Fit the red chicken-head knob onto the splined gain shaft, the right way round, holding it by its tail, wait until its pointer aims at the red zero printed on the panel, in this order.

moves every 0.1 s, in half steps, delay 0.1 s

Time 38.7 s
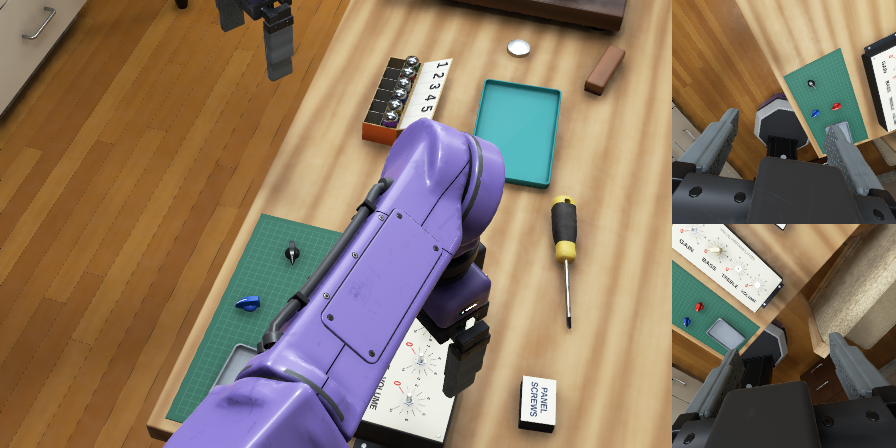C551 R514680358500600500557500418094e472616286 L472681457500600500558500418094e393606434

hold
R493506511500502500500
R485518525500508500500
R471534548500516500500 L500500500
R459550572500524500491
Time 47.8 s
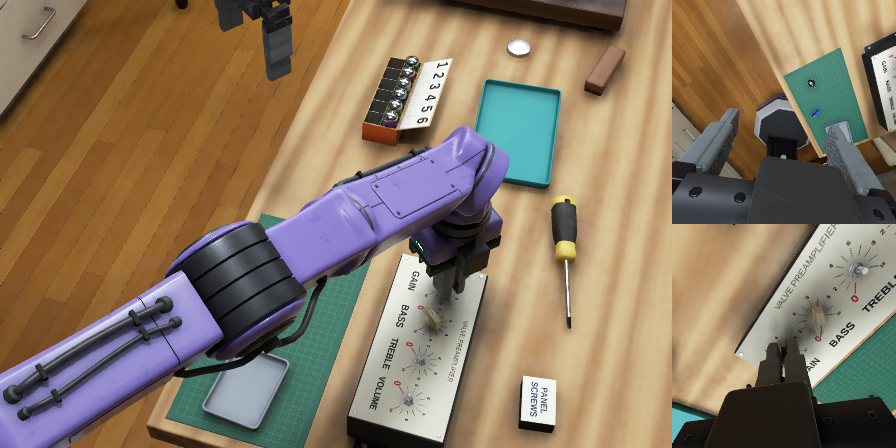C551 R529738413500600501412501453008e476653354 L471680457500600500558500418094e393606434

R500496500
R500494500
hold
hold
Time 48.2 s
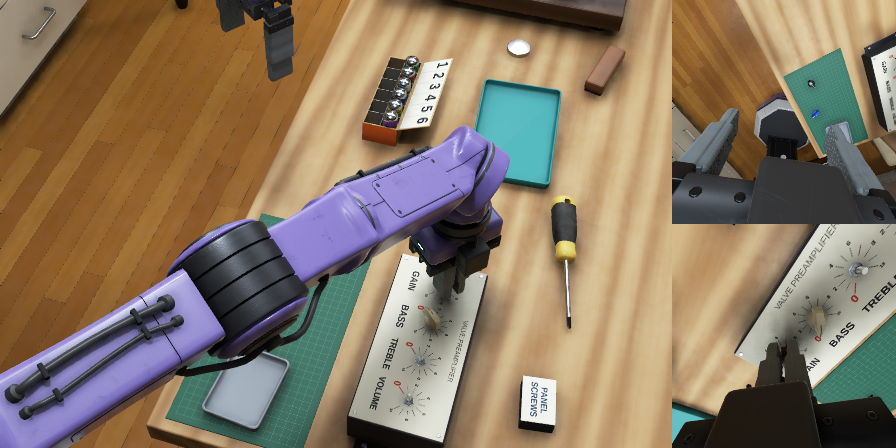C551 R529738413500600501412501453008e476653354 L472681457500600500558500418094e393606434

R500494500500500500500
hold
hold
R498498500
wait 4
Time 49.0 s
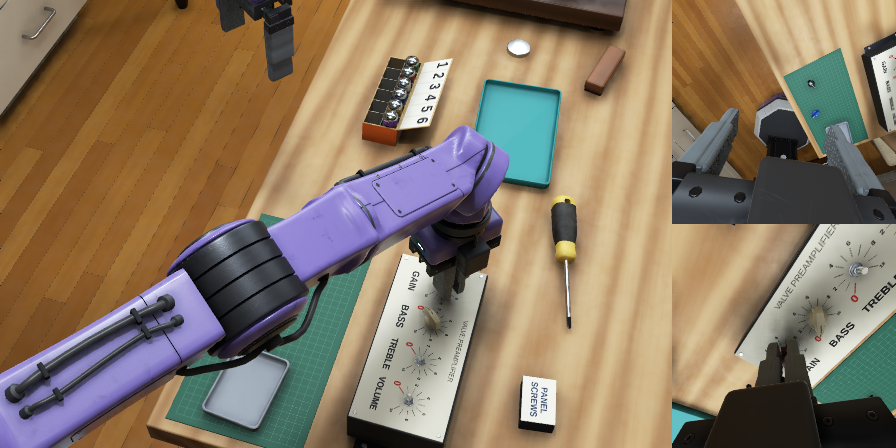C551 R529738413500600501412501453008e476653354 L472681457500600500557500418094e393606434

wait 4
R498498500500500500520
hold
R500500500
hold
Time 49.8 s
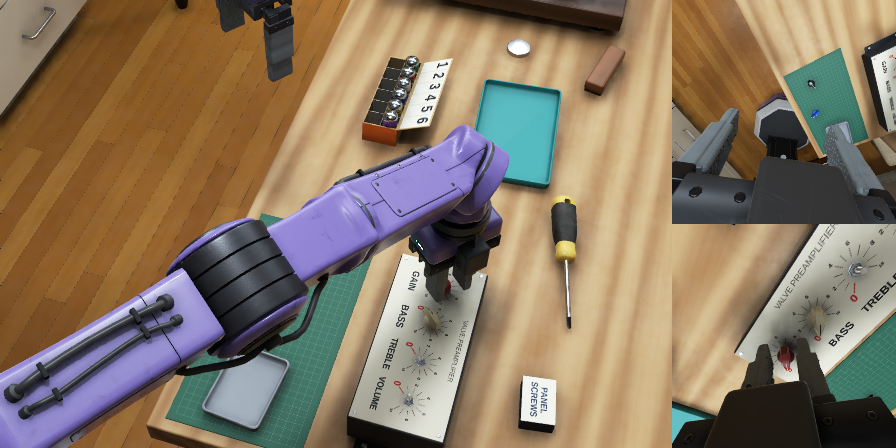C551 R529738413500600501412501453028e476652354 L472681457500600500557500418094e393606434

R500490500
R500466500
R500432500500500500526
R499402498
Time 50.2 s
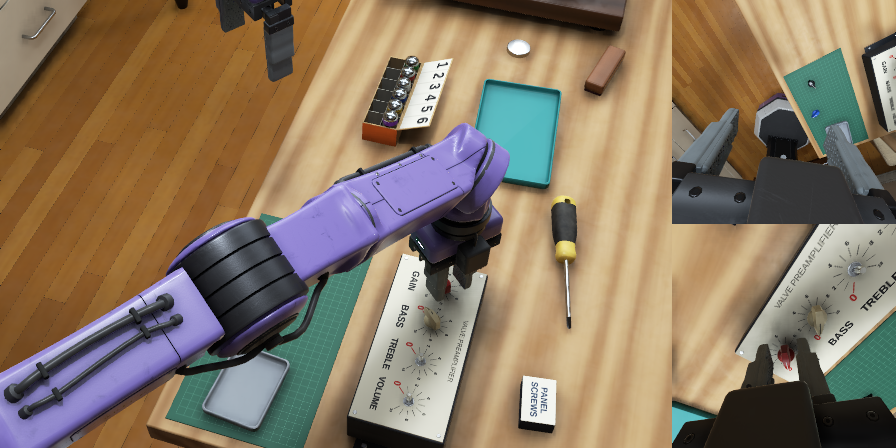C551 R529736413500600501412501453028e476652354 L472681457500600500557500418094e393606434

R500384500500500500540
R499382498500500500526
R498394500500500502524
R499412498
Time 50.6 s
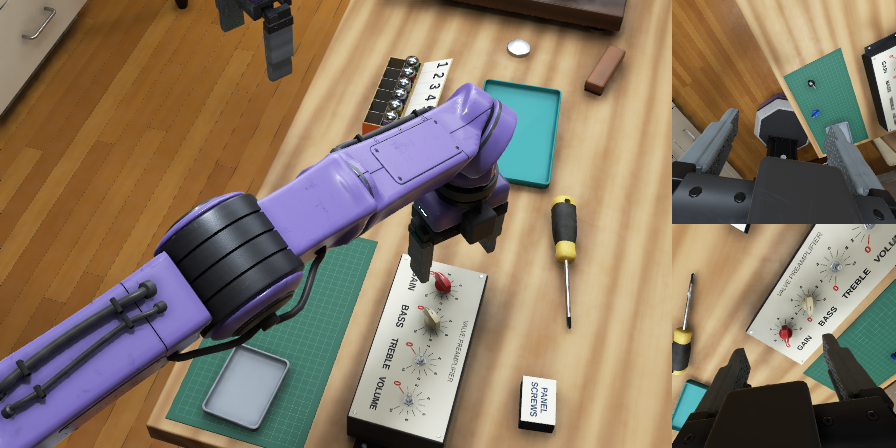C551 R529720413501600501412501453080e475641352 L472681457500600500558500418094e393606434

R500438500
hold
R500484500
hold
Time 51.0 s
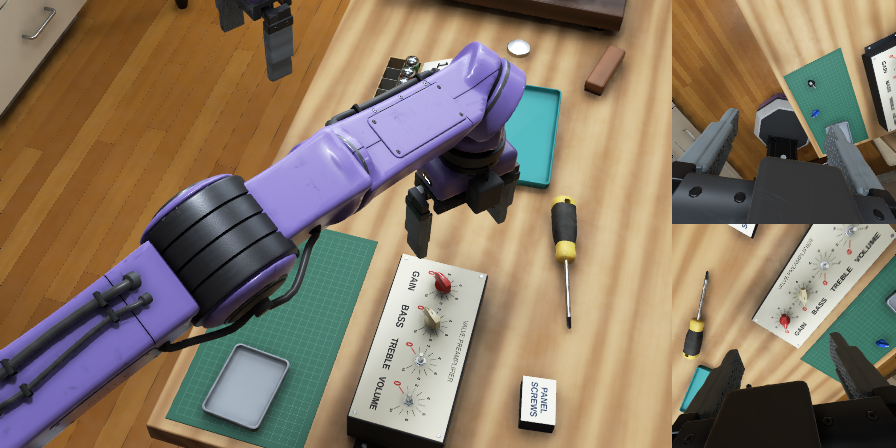C551 R529709413500600501412500453094e475636351 L472681457500600500558500418094e393606434

hold
hold
hold
hold
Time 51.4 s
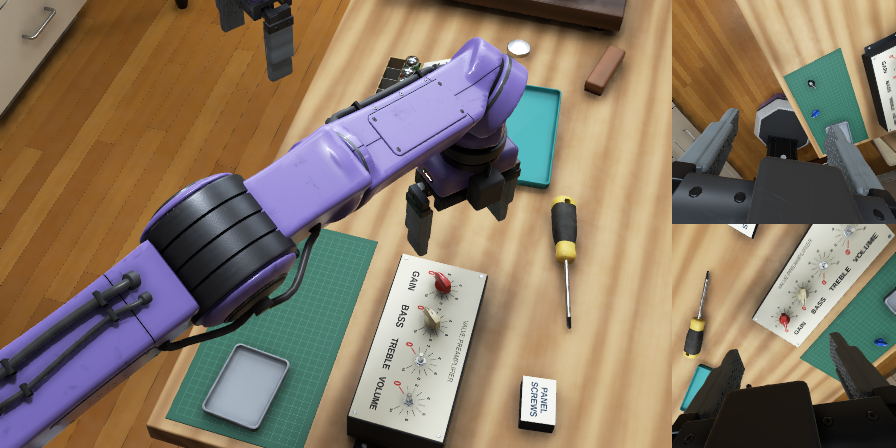C551 R529708413500600501412500453094e474636351 L472681457500600500557500418094e393606434

hold
hold
hold
hold
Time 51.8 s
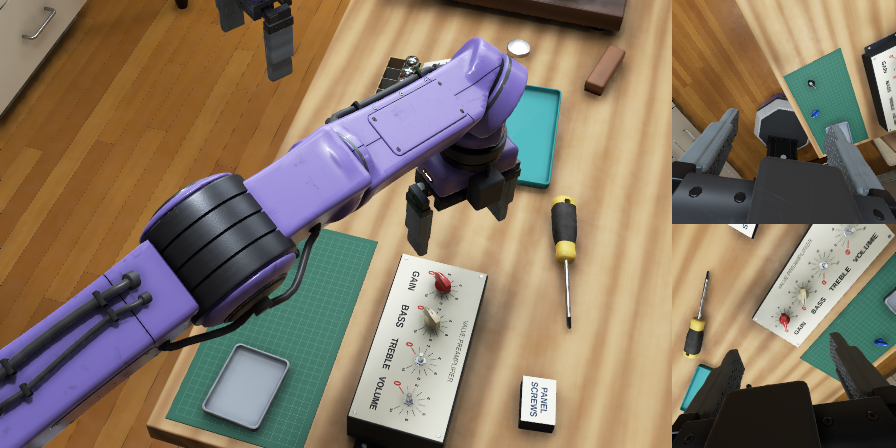C551 R529708413500600501412500453094e474636351 L472681457500600500557500418094e393606434

hold
hold
hold
hold
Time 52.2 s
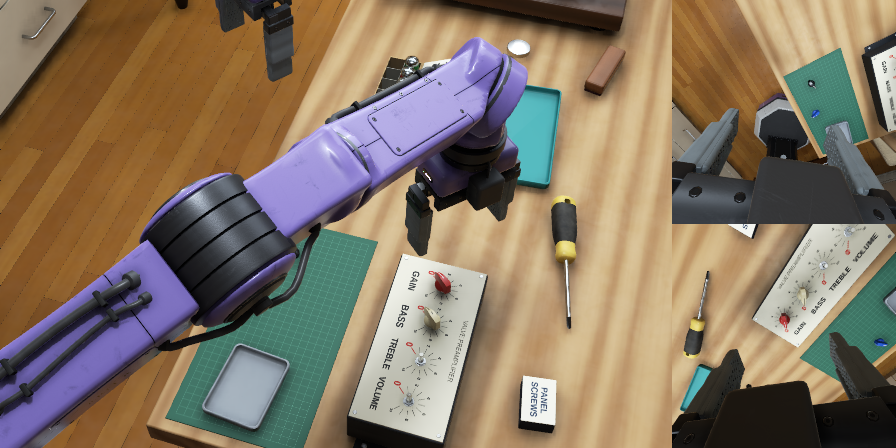C551 R529708413500600501412500453094e474636351 L472681457500600500557500418094e393606434

hold
hold
hold
hold
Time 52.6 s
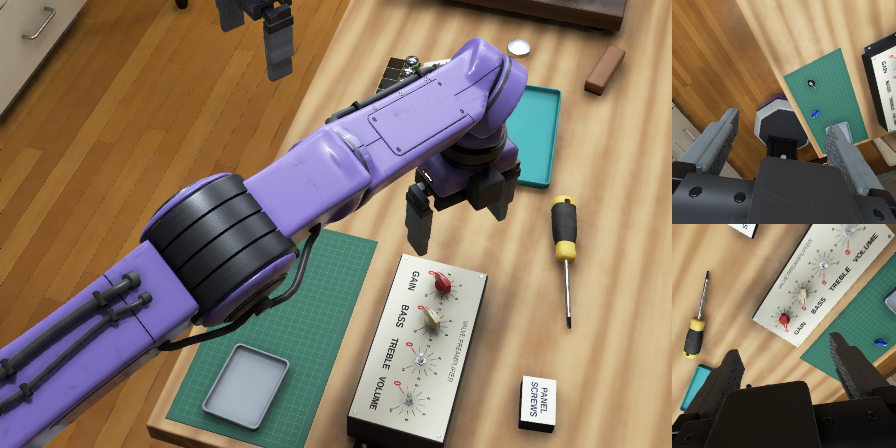C551 R529708413500600501412500453094e474636351 L472681457500600500557500418094e393606434

done
